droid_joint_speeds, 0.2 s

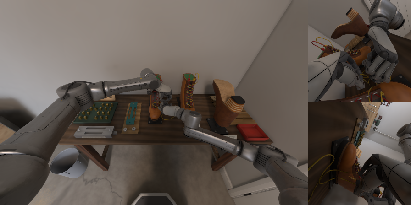R joints 31 45 -57 109 -17 -18 -10, 667 -78 118, 96 10 -26, -10 99 3, 5, tips 17 35 122, 19 67 123, 7 47 80, -11 44 71. L joints 76 30 -70 88 84 -50 -21, 690 -76 134, 18 0 -98, -4 100 -1, 0, tips 19 -44 123, 19 -59 125, 7 -49 67, -12 -46 60. Torso joints 670. Base. Head 0 42. Camera 140 -1 616, 74 0 -67, 0 -100 0

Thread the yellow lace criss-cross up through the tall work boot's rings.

[-0.01, -0.11, 0.08, -0.20, -0.04, 0.15, -0.03, 0.95, 0.000, 0.000, 0.000, 0.000, 0.000, 0.000, 0.000, 0.000, 0.000, 0.000, 0.000, 0.000, 0.00, 0.00, 0.00, 0.00, 0.00, 0.00, 0.00, 1.00, 0.000, 0.000, 0.000, 0.000, 0.000, 0.000, 0.000, 0.000, 0.000, 0.000, 0.000, 0.000, 0.000, 0.000, 0.000, 0.00, 0.00, 0.00]
